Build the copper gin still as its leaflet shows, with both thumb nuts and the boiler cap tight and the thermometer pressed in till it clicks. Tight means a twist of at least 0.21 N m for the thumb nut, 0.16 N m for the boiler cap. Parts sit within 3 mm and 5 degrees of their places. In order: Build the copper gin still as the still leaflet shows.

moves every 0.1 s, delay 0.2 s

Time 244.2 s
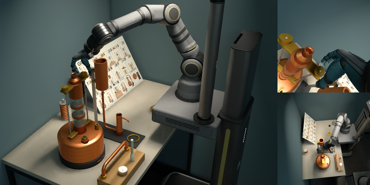C532 R441679577500600499412501548048t505506604i518567606m503567606e531628611

Rt504503500
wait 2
Rt503504500
Rt503504500
Rt502504499
R500500501500498500500t501501500i500496500m500495500
R501499501500491500500t500500499i500490500m500490500
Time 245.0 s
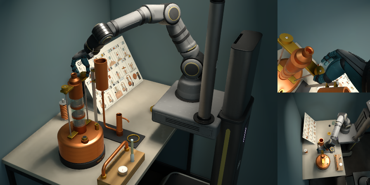C532 R442679577500600499412500548044t513510605i518567606m503567606e531628611

R503499500500484500500i500487500m500487500
R504499499500479500500t500501500i500489500
R505498498500476500500t500508500i500499499m501501499
R505498498500476500500t501521497i499492497m501497498
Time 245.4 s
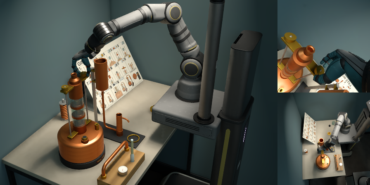C532 R442679577500600499407500538033t513510604i518556606m503556606e533627612

R505498499500478500500t499501500i500501500m501500500
R503499499500485500500t499498500m500496500
R502499500500495500500t499500501i500499500m500501501
R503500500499507500500t500512498i500492498m500498499
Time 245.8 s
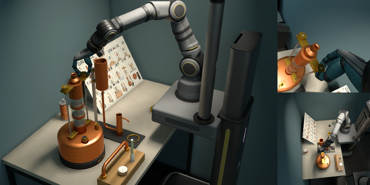C532 R443678576500600500401500512025t513518604i518556606m504554605e537625614

R504500499499520500500t502521495i499486495m500495497
R504500500500535500500t502524493i499483494m500492497
R503499500500548500500t502520494m500492497
R503499500500555500500m500491497e464518480
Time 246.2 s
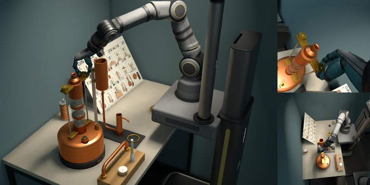C532 R444678575500600499402500521021t512522604i518556606m504555605e538625614

R502499500500559500500t502518494
R503499500500559500500
R503500500501554500500
R504500500502537500500
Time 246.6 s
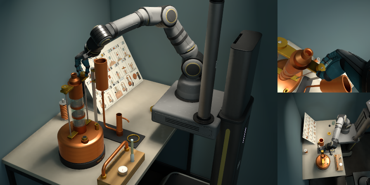C532 R444678575500600498432502573020t512523604i518556606m503555605e528630608

R504500500501520500500
hold
hold
hold
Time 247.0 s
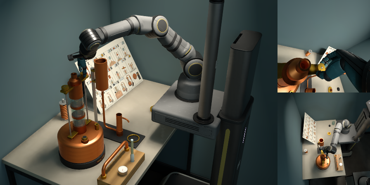C532 R444678575500600499465501594020t513523604i518556606m503554605e519638600

R501499500500493500500t501517494i499484494m501493497
R499499501500482500500t500508498i499493498m500497499
R499499501500463500500t500499500i500501500m499500500
R499499501500446501500m500501500
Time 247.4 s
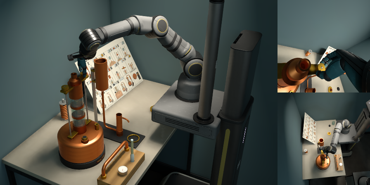C532 R444678575500600499463501593020t514523604i519556605m503554605e519638600

R500499501500434501500t500499500i500502500m500502500e545469536
R501499501500433501500t500498500i500503500m501502500
R501499501500451501500t499497500i500504500m500504500
R500499502500473501500t498494500i500506500m500507500
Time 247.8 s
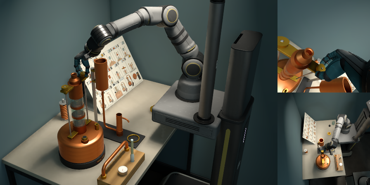C532 R444678575500600499423501564024t515520604i518557606m503556605e529629608

Rt499496500m500506500
Rt499497500
hold
hold
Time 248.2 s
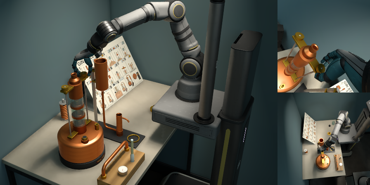C532 R444678575500600499403500525035t513516604i518564606m503563605e536626614

Rt500506500i499493500m501494500
Rt500512500i499488500m501488500
Ri500488500m500488500
Rt500501499i500498499m500500499
Rt500508497i500496497m500501498
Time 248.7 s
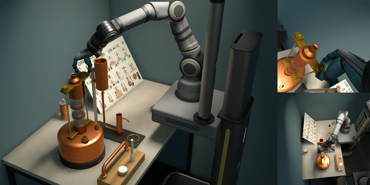C532 R444678575500600499403500525027t513519604i518559606m504558606e536626614

Rt501518494i499491496m501498497
R500499501t502523493i499487496m500495498
Rt501519495i499489497
R501499501500504500500t501520493i500487496
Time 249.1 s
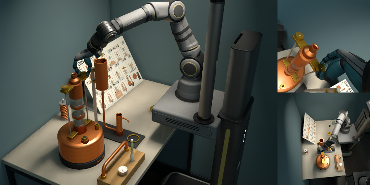C532 R444678575500600499403500525021t513522604i518556605m504556604e536626614

R502499501500512500500
R503499500500528500500t502523492i500484495m501492498
R502499500500546500500t502522493i499484495
R502499500500561500500
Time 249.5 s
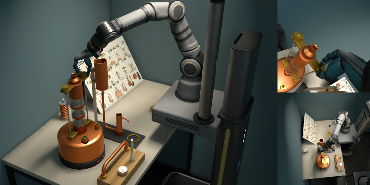C532 R444678575500600499405500533020t513523604i519556605m503556604e536626613

R502499501500569500500
R503500501501560500500i498483494m500490496
R503500501501539500500
Rt505521492
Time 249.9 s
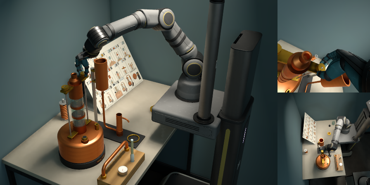C532 R444678575500600498445502584020t511524604i519556605m504557605e525632606

R504499501501506500500
hold
R503499500t506521492m500492497
hold
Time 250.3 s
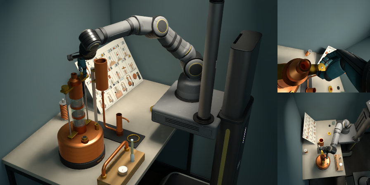C532 R444678575499600500467500594019t512524604i520556605m504556605e519638599

hold
R501499501499492500500t504516495i498487496m500494498
R499499502499482500500t501505499i499495499m500498499
R499499502499463500500t500499500i500501500m500501500e523478526
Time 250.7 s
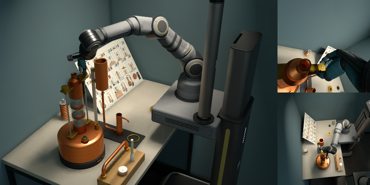C532 R444678575499600500467500594019t513524604i520556605m503556605e518638599

R499499502500446499500t500499500i500501500
R500499501500434500500t499499500i500502500m500502500
R501499501500432500500t499499500i500503500m500503500
R501499502500450501500t499495500i500506500m500506500
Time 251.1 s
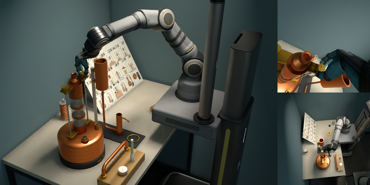C532 R444678575500600499437501578024t514521604i520557605m503557605e525632606

Rt499494500i499505500
hold
Rt500498500
R500499501500499500500i499501500
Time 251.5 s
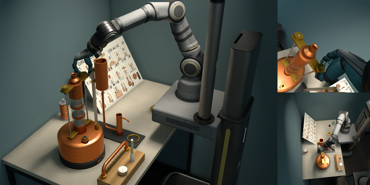C532 R444678575500600499404500527034t512516604i519563605m503562605e536626613

hold
Rm501501501
hold
Rt500506500i500494500m500495500
Rt500511500i500488500m500489500
Rt500512500i500488500m500488500
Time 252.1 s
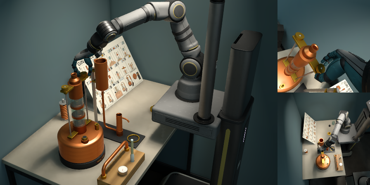C532 R444678575500600499403500525036t513515604i518564605m504564605e537626613

Rt500503499i500498499m500499499
Rt501511496i499494497m500500498
Rt502520493i499489495m500497497
Rt503523492i499486495m500495498
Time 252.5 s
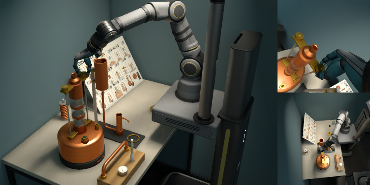C532 R444678575500600499403500525022t512521605i518556606m503555606e537626613

Ri499485495m500493498
R500499502500505500500t503522492
R502499501500513500500
R503499501500528500500
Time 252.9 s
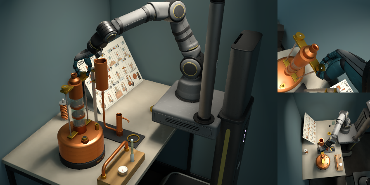C532 R444678575500600499403500525020t512523604i518556605m503555604e537626613

R503499501499546500500
R502499501500561500500
R502499501500569500500e450535466
R503500500501560500500
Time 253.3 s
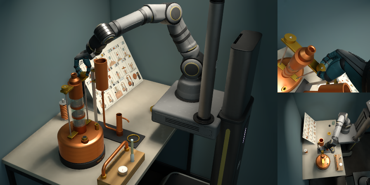C532 R444678575500600498417501556020t510524603i518557605m503556605e533627610

R503500500501539500500t509521493i499484495
hold
R504499501501507500500t512521493m501492497
hold
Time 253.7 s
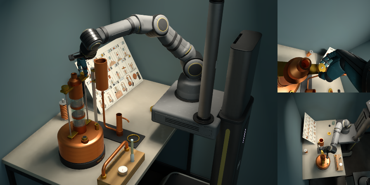C532 R444678575499600499461501592019t506524603i519556605m503556605e519637601

hold
R501499502500492500500t508516495i498488496m500494498
R500499502500482499500t502505499i499496499m500498499
R499499502499463499500t499500500i500501500m500501500
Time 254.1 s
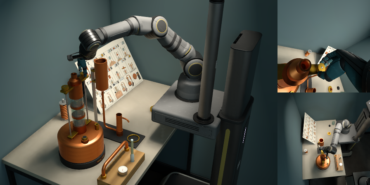C532 R444678575499600500466500594019t509524603i520556605m504557605e518638600

R499499502499446499500t499499500i500502500
R500499502499434500500t499499499i500502500m500502500
R501500502500433501500t499499499i500503500m500503500e544475532
R501500501501450501500t500495500i500506500m500506500
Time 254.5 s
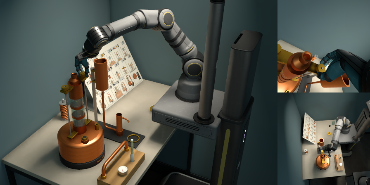C532 R444678575501600499430501571024t509521604i520558605m504558605e524632606

Rt502494500i499505500
R500499500500489501500t503495501
Rt503498501i499501500
Ri499500500
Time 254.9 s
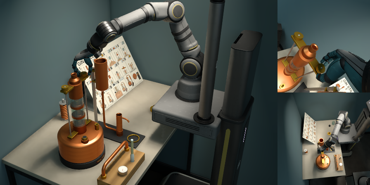C532 R444678575500600500404500527034t510516604i519563605m504563605e535626614

hold
Rt501506500i499495500m500495500
Rt501512500i500489500m500489500
Rt501512500i500488500m500489500
Rt501502500i500499500m500501500
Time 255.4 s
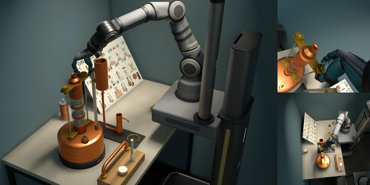C532 R444678575500600500403500526036t512515605i518563605m504564605e536626614

Rt501509497i499497498m500502499
Rt502518494i499491496m500498498
Rt502523491i499487495m500494497
Rt502521492m500495498
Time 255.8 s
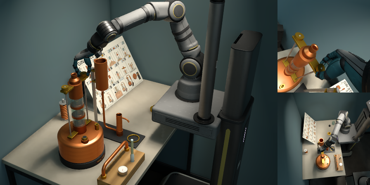C532 R444678575500600499403500526024t513521605i518557605m504558605e536626614

R500499502500504500500t502523492i500485495m500493498
R502499501500512500500
R502499501500527500500
R502499501499546500500t501515495i499489497m500496499
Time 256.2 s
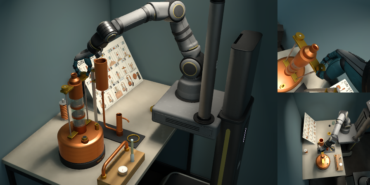C532 R444678575500600499404500527021t513523604i517556605m503556604e536626614

R502499501499561500500t502517495i498488497m501494499
R502499501500569500500t504519494i498486496m501493498
R503500502501560500500t507521493i498485495m501491497
R504500502502539500500t510521493
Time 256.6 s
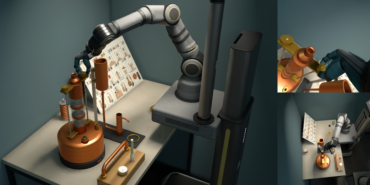C532 R444678575500600498423501564020t509524603i519556605m503558605e529629609

Rt512521493
Rt513521493i498485495
hold
hold
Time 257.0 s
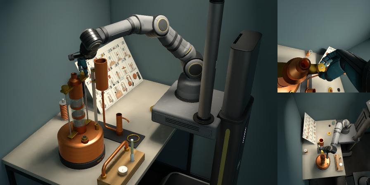C532 R444678575499600499464501593018t506525603i519556605m504556605e519637600

R502500500t510516495i498487496m500495498
Rt503505499i499496499m500498499
Rt500499500i500501500m500501500
R501498500t500498500m500501500
R501488501500498499500t500498500i500501500m500502500
R501477502500495500500t500497500i499501500m500502500
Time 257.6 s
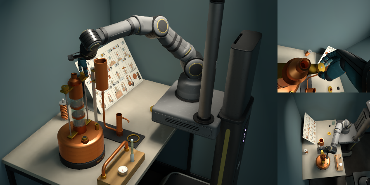C532 R444678575499600500466500594020t506525603i520558605m504557605e519638599

R500473507500490500500t501493501i499505500m500505500
R499476515500487500500t504489501i499508500m500508500
R495483531500483500500t505491501i499506500
R492491545500481500500t505494500i499503500m499504500e523480533
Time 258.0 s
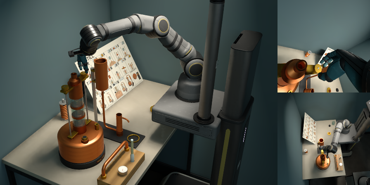C532 R445673575499600500462500592026t506521603i519561605m504560605e520637599

R488501557500479500500
R484511562500477500500t502499500i499500500
R481522562500476500500
R478530561500476500500
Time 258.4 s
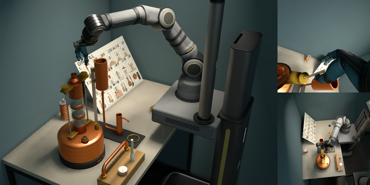C532 R442669588500600500444500583041t512513604i518566606m503566605e526631608

R476536557499477500500
R474541553499477500500
R471545548500478501500
R467549542500479501500
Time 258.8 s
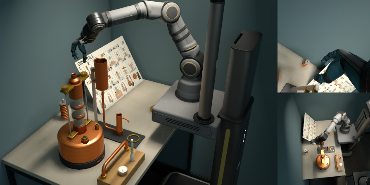C532 R436678607500600499423501564042t512512604i518566605m503566605e532628618

R464551534500480501500e472529531
R461554527500482500500e466536529
R460557520499483500500
R461559515499485501500
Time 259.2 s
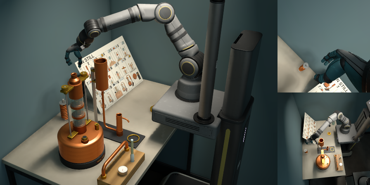C532 R425693622500600500410501543042t512512604i518566605m503566605e526634627

R464562511500487501500
R469565509500490501500
R477566506500492501500
R483564505500495501500
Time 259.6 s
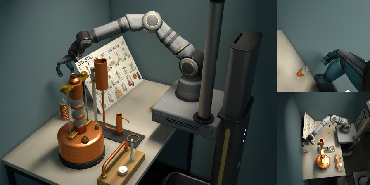C532 R413712628501600499404501526042t512512604i518566605m503566605e515648634

R490552502
R495539501500498500500
R498524500
R500514500
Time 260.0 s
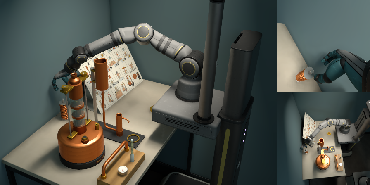C532 R406730630500600499402501519042t512512604i518566605m503566605e507662635

hold
hold
hold
hold
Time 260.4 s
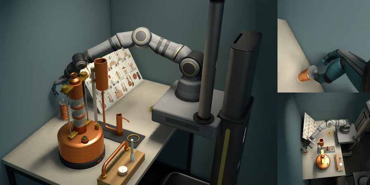C532 R406739630500600499402501518042t512512604i518566605m503566605e505665635

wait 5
R501506500t500505500i500495500m500495500
R501513499
R501517499t500505500i500495500m500495500e497509500
R501515500t500504500i500494500m500495500e497509501
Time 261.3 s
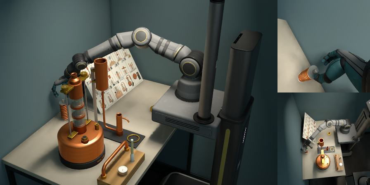C532 R406739630500600499402501518040t513513604i518566606m503566605e505665635

R501510500t500504500i500494500m500495500e499506501
Rt500504500i500494500m500495500e499503500
Rt500504500i500494500m500495500
Rt500504500i500494500m500495500
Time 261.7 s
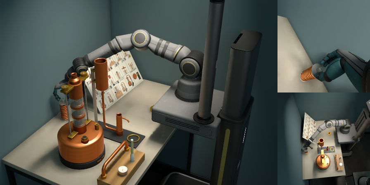C532 R406744629501600499402501518029t513518604i518559606m503560605e504668635

R500499501t500504500i500494500m500495500
Rt500504500i500494500m500495500
Rt500504500i500494500m500495500
Rt500505500i500493500m500495500
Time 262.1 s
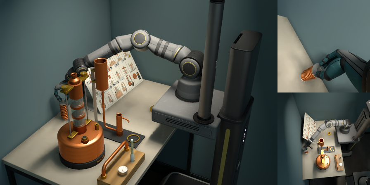C532 R406745629500600499402501518018t513522604i518552606m503554605e504668635

Rt500505500i500494499m500495500
Rt499500500i500498499m500495500
Rm500495500
Rt501506498i500495498m500499499
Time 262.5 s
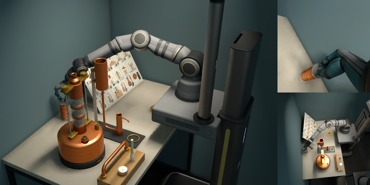C532 R406745629500600499402501518008t513526605i518546606m503547605e504668635

Rt501511497i499493498
Rt501512497i499493498
R501493501500501500500m501498498
R501480501500502500500t501509498m501497498
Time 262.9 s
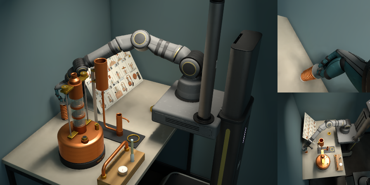C532 R406745629500600499402501518006t512527604i518544605m503546605e504668635

R500463501500503500500m501496498
R501447500500505500500i499492497
R501436499500506500500t502510497
R503431499500507500500t502511496m500496498
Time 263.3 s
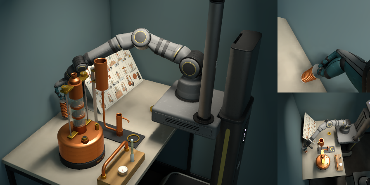C532 R406742629500600499402501519005t512528605i518544606m504547605e505665634

R506429498500509500500t502512496i500492497e513471494
R510430496500511500500e515470493
R515431494500512500500m500495498
R519432493500514500500
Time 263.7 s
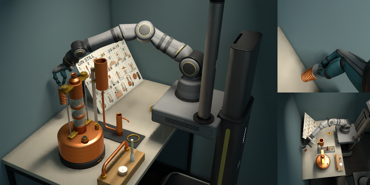C532 R406719629500600499404500527005t512528604i518544606m504547605e509655633

R523433491500515500500
R526435489500516500500
R528436488500516499500
R529436487500516499500
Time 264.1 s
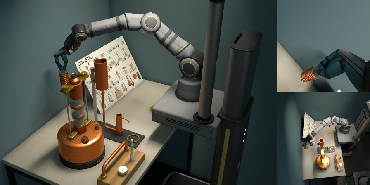C532 R411699627500600499408500540004t512528604i519543605m503547605e515645629

R530437487500516499500
R530437486500516500500
R531438486500516500500
R532438485500516500500
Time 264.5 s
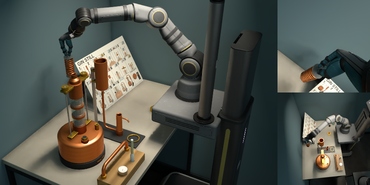C532 R421676622500600499418500557004t512528604i519543605m503547605e521636623

R534441484500516499500
R538444482500516499500
R542453481500515499500
R545464481500513500500e519488490
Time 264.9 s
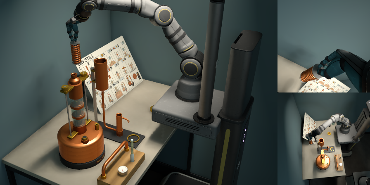C532 R431656617499600499430500571004t513528604i519543605m503547605e525632616

R547478480500512500500e528485494
R548491481500510499500
R543501483500509499500
R533507487500507499500
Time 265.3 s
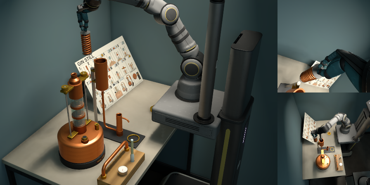C532 R443643611499600499441500581004t513528604i519543605m503547605e531628612

R521509492500505499500
R511508496500503499500
R506505499t503511496
hold
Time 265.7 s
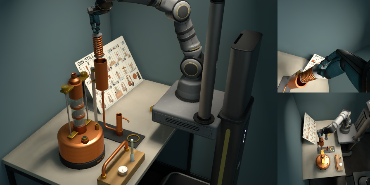C532 R457644604499600500449500586004t513528604i519543605m503547605e542624610

R501500502
hold
hold
hold
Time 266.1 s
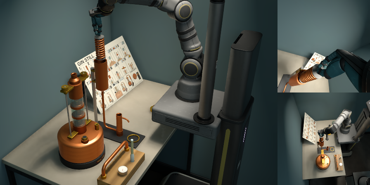C532 R458645604500600500451500587004t514528604i519543606m503546605e543623610

hold
hold
R500499502
hold
hold
